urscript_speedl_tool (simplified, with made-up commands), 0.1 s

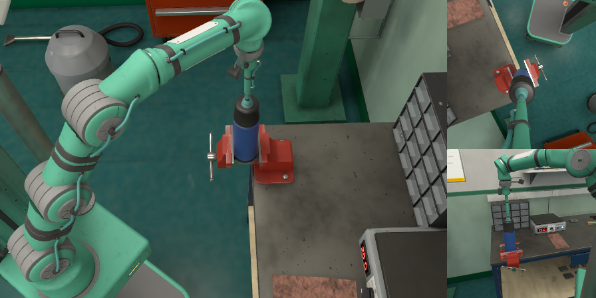R 44 972 745, 1 100 1, -98 1 21, 0. Camera 1297, -2 85 53, 100 2 0

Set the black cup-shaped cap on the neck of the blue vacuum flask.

speedl(in_tool([0.006, 0.001, 0.005, 0.03, 0.07, 1.50]), a=5)
rq_move(255)
